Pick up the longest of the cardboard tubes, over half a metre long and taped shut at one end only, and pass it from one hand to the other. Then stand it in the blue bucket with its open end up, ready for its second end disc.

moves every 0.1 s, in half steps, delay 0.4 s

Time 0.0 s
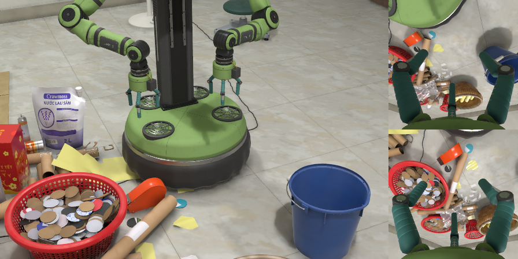C531 R449741683500600500592500539102e390666716 L523739701500600500592500539102e566685757

hold
R500500497500502500500 L500494497497500500500
R500502492499506501500 L503486492494502500500
R502504482497512503500 L508470482487504501500
R503508470497520506500 L513452469479506500500
R502512458495530507500 L518430457467508500500
R503514446495538510500 L521412446462510500500
R503516441494544511500 L526400439456510499500
R505516437492546512500 L526394436453512499500
R503516435492546512500 L526392436453512499500
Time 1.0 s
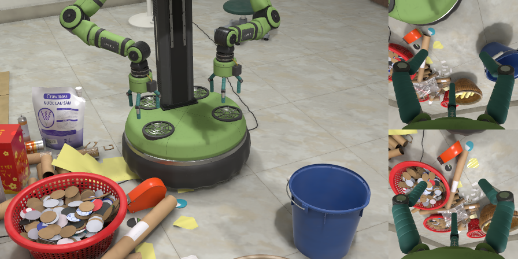C531 R449741680498600499594502533102e392668716 L524734698500600492593503537102e569684757

R503516435491546511500 L526392436453512499500
R503518435491546511500 L526390436452512500500e543472496
R503518435491546511500 L526392436452512500500
R505518437492546512500 L526390436450512499500
R505516437492546512500 L526390436453512499500
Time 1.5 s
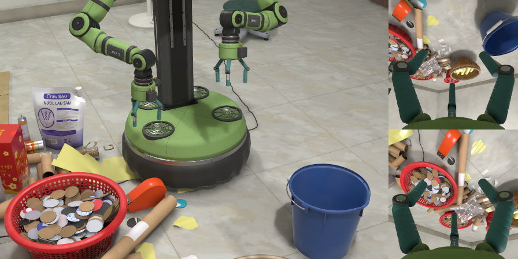C531 R450745668490599496599510503102e402675712 L529714686498593463595512527102e576680757

R504516439492542512500 L524394440455510498500
R504514445492538510500 L523404444459510499500
R504510456494530508500 L518422457466508501500
R502506469494522505500 L513444469476506500500
R501504480496514504500 L507464481484504501500
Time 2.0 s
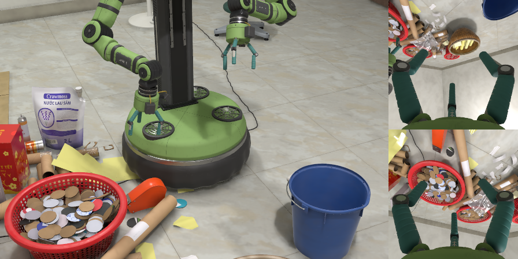C531 R450748657482598496595517475102e412679708 L534695675495578438597519516102e583676757

hold
hold
L501498499
R500500500500500500500
hold
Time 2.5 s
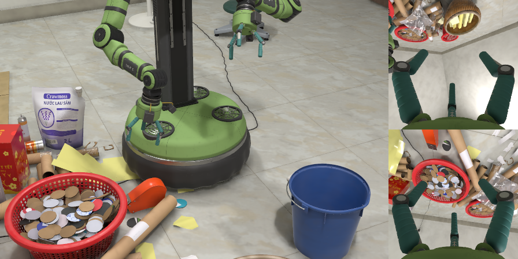C531 R451750648475597497587520455102e422680703 L537680667491563423598521506102e587672757

L500502500
R500504500 L500506500
R500512500e499512499 L500514500e504510499
R501524501e499524499 L500524500e504520499
R501536501e499536499 L500536500e503534497
R500546500e500546500 L500546500e501544499
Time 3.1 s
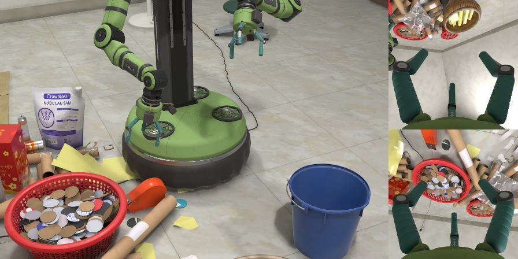C531 R451750648475597496586520454102e422680703 L537679666491562422598521506102e587672757

R500556500e503552500 L500556500e500554503
R500566500e506556500 L500566500e500558506
R500566500e506558500 L500566500e500560506
R500562500e503558500 L500562500e500558503
R500558500e500556500 L500558500e500558500
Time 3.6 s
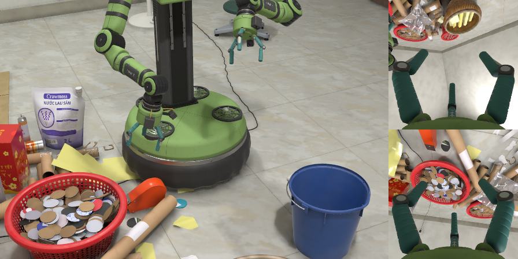C531 R451756648475597496586521454102e422684703 L537685666491562422598521506102e587677757

R500556500e500556500 L500556500e500558500
R500556500e500556500 L500556500e500558500
R499554499e500556500 L500554500e500556500
R500556500e500556500 L500556500e500556500
R500556500e500556500 L500556500e500556500
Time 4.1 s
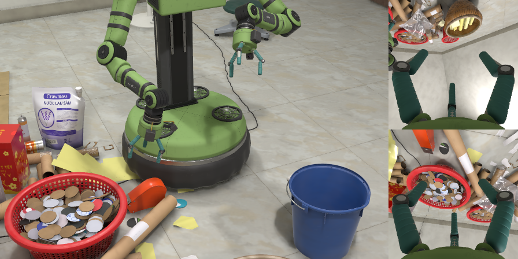C531 R451770648475597496586520454102e422698703 L537699666491562422598521506102e587690758

R500556500e500556500 L500554500e501556499
R500556500e500556500 L500558500e500556500
R500556500e500556500 L500556500e500556500
R500554500e500556500 L500556500e500556500
R500558500e500556500 L500556500e500556500
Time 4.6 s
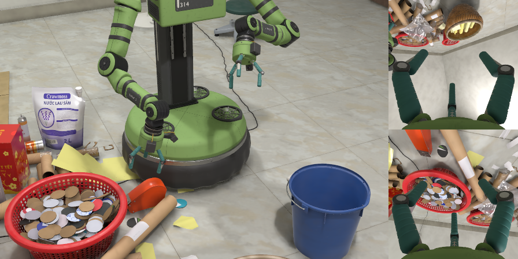C531 R451781648475597496586520454102e422709703 L537710666491562422598521506102e587701758

R500556500e500556500 L500556500e500556500
R500554500e499556499 L500554500e501556499
R500554500e499556499 L500556500e501556499
R500556500e500558500 L500556500e500558500
R500558500e500558500 L500556500e500558500
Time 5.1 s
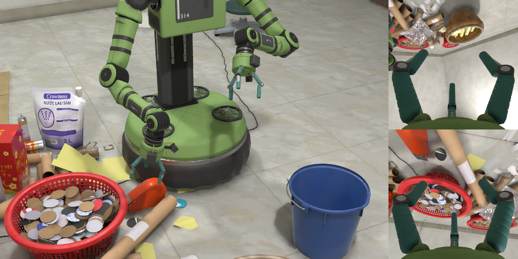C531 R451791648475597496586520454102e422718703 L538720666491562422598521506102e587710758

R500558500e500558500 L500556500e500558500
R500558500e500558500 L500558500e500558500
R500558500e500558500 L499558501e500558500
R500558500e500558500 L500558500e500558500
R500556500e500558500 L500558500e500558500
